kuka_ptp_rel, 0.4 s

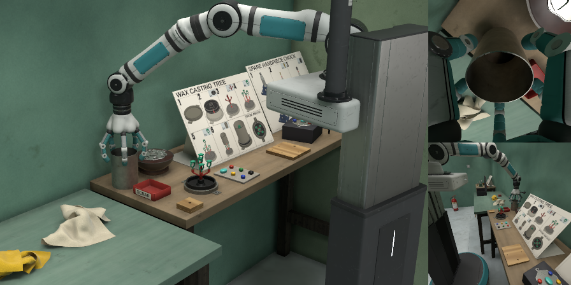R joints -36 76 52 0 52 -150, 627 408 106, 0 0 -100, -99 -11 0, 100, tips 0 -58 147, 55 -18 146, 34 47 147, -34 47 146, -55 -18 147. Torso joints 862. Base. Camera -1045 1407 865, 72 -60 -35, -64 -77 1

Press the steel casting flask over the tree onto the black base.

PTP_REL {A1 0.02, A2 0.81, A3 -0.59, A4 0.00, A5 -0.22, A6 -0.02}
GRIP(89.0)
SET_thumb({thumb_x 0.0, thumb_y 6.1, thumb_z 0.0})
SET_index({index_x -5.2, index_y 1.7, index_z 0.0})
SET_middle({middle_x -3.4, middle_y -3.7, middle_z 0.0})
SET_ring({ring_x 3.3, ring_y -4.3, ring_z 0.0})
SET_little({little_x 5.3, little_y 1.4, little_z 0.0})
